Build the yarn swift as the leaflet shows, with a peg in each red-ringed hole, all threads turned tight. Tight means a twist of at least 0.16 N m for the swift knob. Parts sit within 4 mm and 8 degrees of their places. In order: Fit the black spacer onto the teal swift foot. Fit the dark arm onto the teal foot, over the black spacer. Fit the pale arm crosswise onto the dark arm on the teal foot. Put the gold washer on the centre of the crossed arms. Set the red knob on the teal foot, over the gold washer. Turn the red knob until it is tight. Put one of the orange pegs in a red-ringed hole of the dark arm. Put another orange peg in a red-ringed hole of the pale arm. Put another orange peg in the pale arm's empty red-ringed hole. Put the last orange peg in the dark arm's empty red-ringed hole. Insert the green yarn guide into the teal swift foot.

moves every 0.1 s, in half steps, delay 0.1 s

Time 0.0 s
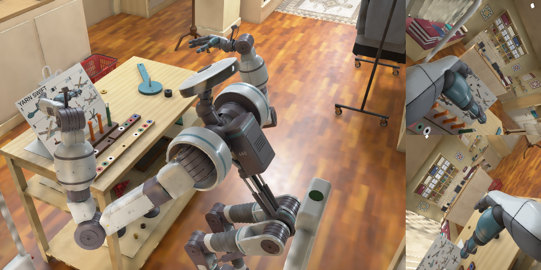C537 R492718720407519469472516594119t521486652i530630654m506630655e589812702 L362709588505517598598480499119t521513652i530370654m506370654e398804498

hold
R500500500
R500496500 L500502500
R500492500e506490498 Le506500498
R500490500e510486496
R502486499e510484496 Le512498497
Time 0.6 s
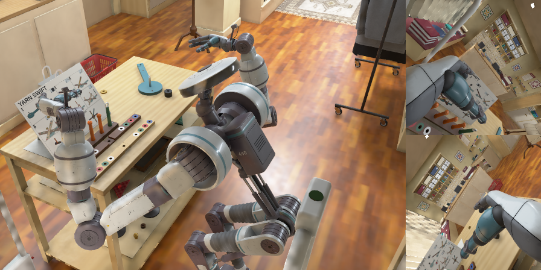C537 R492717720407519469471516594119t521486652i530630654m506630655e589811702 L362710588505517598598481499119t521513652i530370654m506370654e398804498

R502482499e506482498 Le514498496
R500478500e504478500 Le517498496
R500478500e506476498 L498502501e518498495
R500474500e506472498 Le521498496
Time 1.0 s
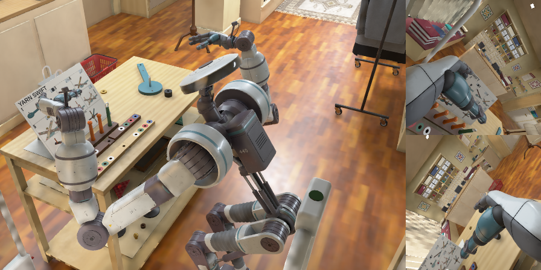C537 R492713720407518469471516594119t521486652i530630654m506630655e591807701 L362709588505517598598481499119t521513652i530370654m506370654e401804497

R500470500e506470498 L500502500e523496495
R500468500e506466498 Le525494494
R500466500e506466498 Le528494492
R500462500e504462500 L500502500e529494493
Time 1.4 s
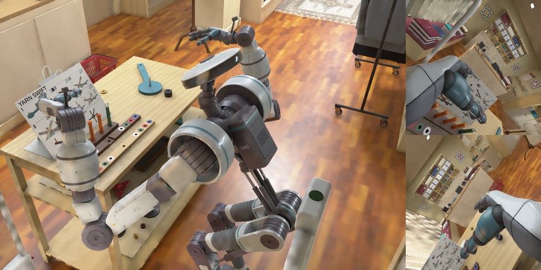C537 R492706720407519469471516594119t521486652i530630654m506630655e592801701 L361710588505517598598481499119t521513652i530370654m506370654e405803496

R500460500e504460500 Le532492494
R500460500e504460500 Le533492493
R500458500e504458500 L500502500e536490494
R500456500e503456501 Le536490494
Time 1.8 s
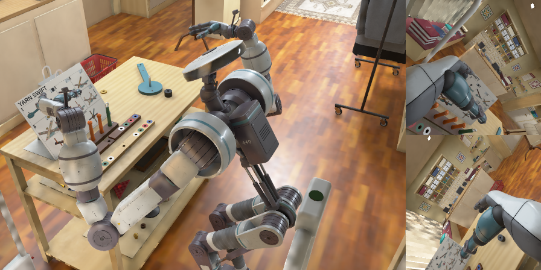C537 R492697720407518469471516594119t521486652i530630654m506630655e593790702 L362710588505517598598481499119t521513652i530370654m506370654e414801495

R500452500e504454502 L500502500e536488494
R500452500e504452502 Le536488494
R500450500e504452502 Le537486495
R500450500501500502500e501452502 L500502500e539486494
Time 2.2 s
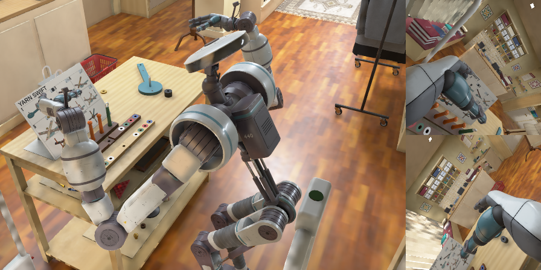C537 R492688720407518469471516594119t521486652i530630654m506630655e594783702 L362710588505517598598481499119t521513652i530370654m506370654e419799494

R500448500e502452503 Le539484494
R500450500e502450503 Le539484494
R502454499e501452502 L498502501e539482494
R502458499e501458497 Le540480496
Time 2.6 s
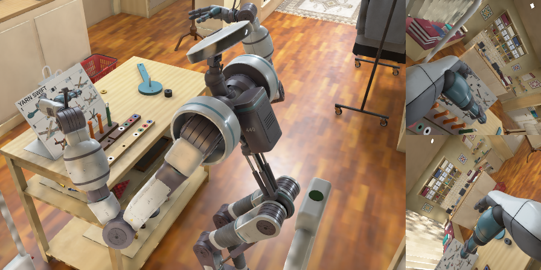C537 R492678720407518469471516594119t521486652i530630654m506630655e594773703 L362710588505517598598481498119t521513652i530370654m506370654e427796493

R500456500e499456498 L500502500e542478495
R500454500e499454498 Le543476497
R502456499e500456496 Le544476495
R502456499e501456494 Le544474495
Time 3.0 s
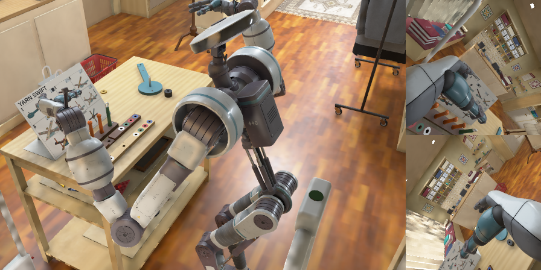C537 R493668720407518468471516594119t521486652i530630654m506630655e594762702 L361710588505517598598481498119t521513652i530370654m506370654e438790491

R500456500e501454494 Le544472495
R500456500e501456494 Le544470495
R500458500e499458491 Le543468497
R502460499e498460489 Le544466498
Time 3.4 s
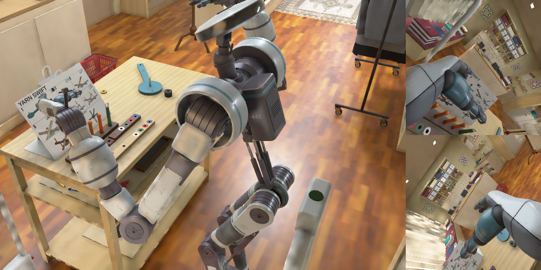C537 R493660720407518468471515594119t521486652i530630654m506630655e594755701 L362710588505517598598481498119t521513652i530370654m506370654e445786491

R500464500e500462486 Le544464498
R500466500e500466486 Le541464498
R500472500e502468489 L500500500e535470499
R500474500e503472493 Le528476499
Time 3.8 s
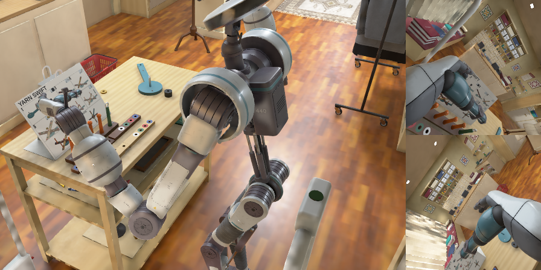C537 R493651720407518468471515594119t521486652i530630654m506630655e594745698 L362710588505517598598480498119t521513652i530370654m506370654e455777490

R498478501e502474496 Le522478500
R500478500e501476497 L499496498e516480499
R500482500e502480499 L500494500e514482500
R500486500e502482499 L500496500e510486501
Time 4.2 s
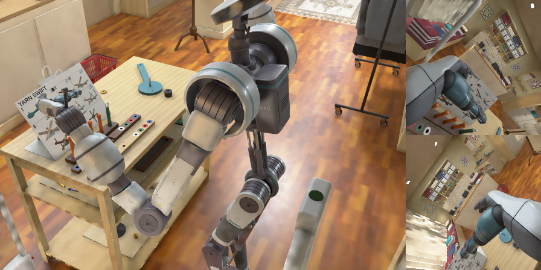C537 R493648720407518468471516594119t521486652i530630654m506630655e594742698 L361710588505517598598480498119t521513652i530370654m506370654e459774490

R498488501e503486501 Le507490500
R498494501499500498500e503490501 L500496500
R498496501
R501498502
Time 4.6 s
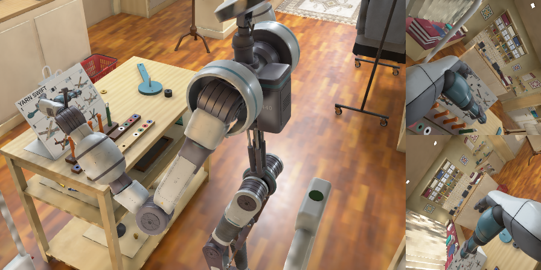C537 R492647720407518468471516594119t521486652i530630654m506630655e595739697 L361710588505517598598480498119t521513652i530370654m506370654e461772490

hold
hold
hold
hold
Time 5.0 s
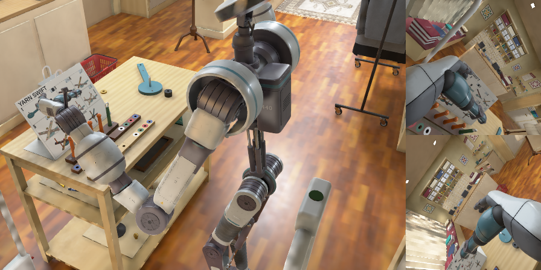C537 R492647721407519468471516594119t521486652i530630654m506630655e595739697 L361710588505517598598480498119t521513652i530370654m506370654e460772490

L481490515496496500500
L458480534488494500500
R498498501 L434468553484492501500
L423464561479490501500
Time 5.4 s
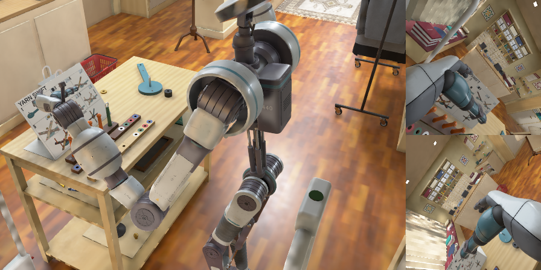C537 R493646720407518468471516594119t521486652i530630654m506630655e595739697 L356707592503522598598480502119t521514652i530370654m506370654e456770493

L416460565477488501500
L416458565477488501500
L416460565477488501500
L417462567477488501500
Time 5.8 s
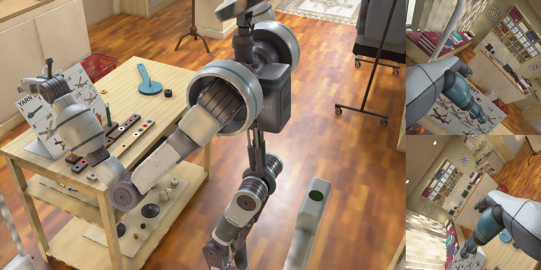C537 R492647720407519468471516594119t521486652i530630654m506630655e595739697 L337700607495538592597481513119t521514652i530370654m506370654e432754508

L417460567477488501500
L415460568478488500500
L414460566478486500500
L414462566477486501500
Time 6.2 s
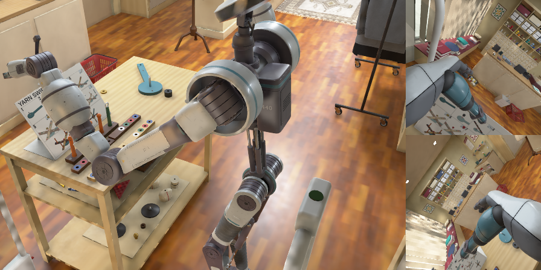C537 R492647720407519469471516594119t521486652i530630654m506630655e595739697 L319693620489552585596483523119t521514652i530370654m506370654e418737523

L416460565478488502500e446396572
L419462566478488502500e455392571
L430468554481488503500
L447476543485490502500
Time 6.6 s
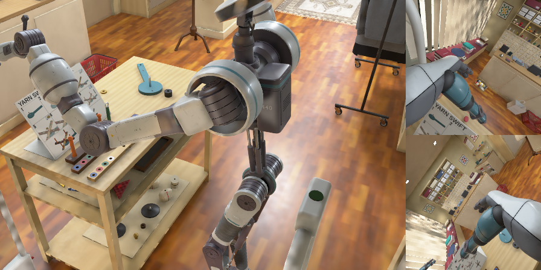C537 R492646720407518469471516594119t521486652i530630654m506630655e595739697 L302686633483564575594488532119t521514652i530370654m506370654e409716538

L470488524
hold
hold
L501500497500500500500
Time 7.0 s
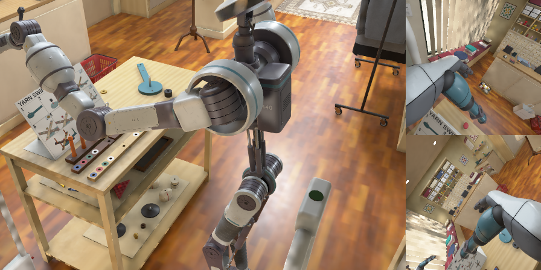C537 R492647721407518468471516594119t521486652i530630654m506630655e595739697 L299685636481566572593489534119t521514652i530370654m506370654e407710542

hold
R500504500t500501501i500499501m500498500 L503500498
R494524502502502496500t500505501i500495501m500495500 L517504482500498500500
R489550502503504493500t500508501i500492501m500492500 L535508459503496501500
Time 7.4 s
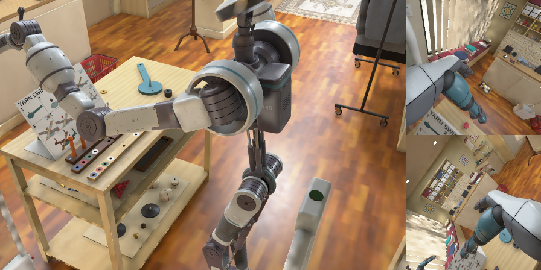C537 R492647720407519469471516594119t521487652i530628654m506629654e595739697 L299685635481567572593489534119t521514652i530370654m506370654e407710542

R482578502504506488500t500511501i500491500m500490500 L555512434503494501500
R479596501505508482500t500512501i500495499m500489500 L569514418504494502500e522574429
R477604501508510479500i500497498m500489500 L575514412504494502500e526572422
R478606502508512479500i500496499m500489500 L577518413503494501500e529570422
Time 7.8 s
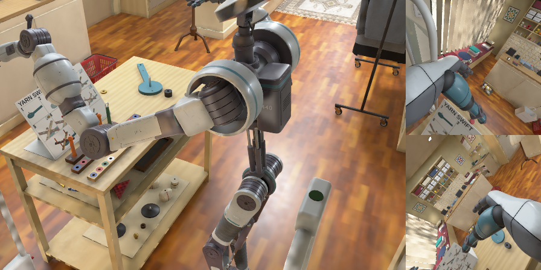C537 R488667722408530475478515597092t521503655i530616655m506615654e598747689 L312688619476564573592490539119t521514652i530370654m506370654e412726528

R476610503508512479500t500501498i500493499m500489500 L579518415503494501500e532564427
R477610505507510477500t500505499i500491500m500489500 L577520413502494499500e534562426
R477608505507510477500t500508500i500490500m500490500 L577516413504494500500e537556427
R476608503507510477500t500510500i500489500m500495500 L576518411504494500500e541552427
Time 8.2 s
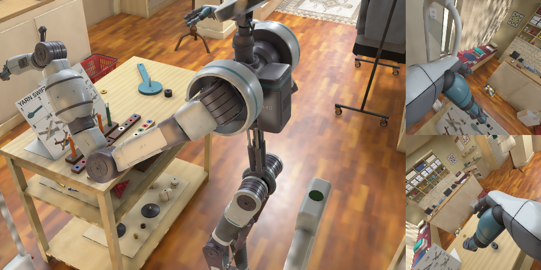C537 R483690723412545483488513598076t521507653i530606655m506601655e604752681 L328691602471562573589490544119t521514652i530370654m506370654e419739513

R475608502505510478500t500511500i500496500m500496500 L576518411503494501500e544550427
R476606503505512478500i500496500m500498500 L578516410503494501500e545544429
R475612506505512478500t500501500i500497500m500497500 L577520413502494499500e549544428
R474610504506510480500t501509499i500489499m500495499 L577518413503494501500e552540429
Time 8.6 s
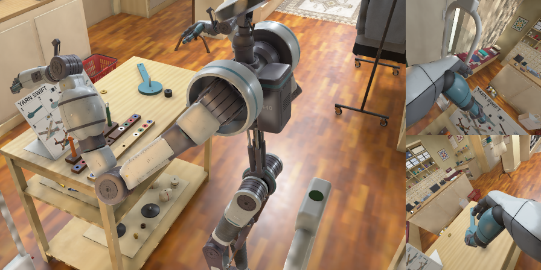C537 R478713724419558492497510599060t521517653i530599655m506597655e607755676 L343695583467560573587490548119t521514652i530370654m506370654e429750498

R476608503505510478500t500501500i500498500m500501500 L577516413503494501500e555538430
R476610503505510478500t500506500i500497500m500499500 L577520413503492501500e559538429
R474606504505510478500t500498500i500504500m500503500 L571516417503494501500
R473608503502510477500t500498500 L564516426502494499500
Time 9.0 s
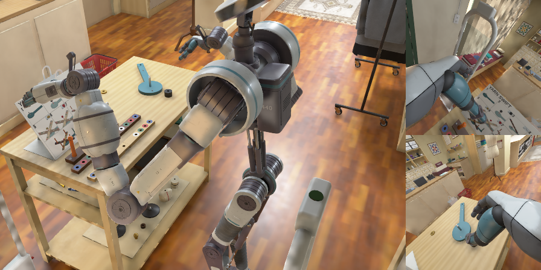C537 R474733725427568498504507600053t522521653i530594655m506596654e607757674 L357698568462558573585490552119t521514652i530370654m506370654e438756487

R472608504502512477500e474516493 L549512443502496499500
R472610504504512476500e471516495 L535508459
R468610506504512476500e462516496 L518504479500498500500
R467608507502510477500e454520494 L507504493
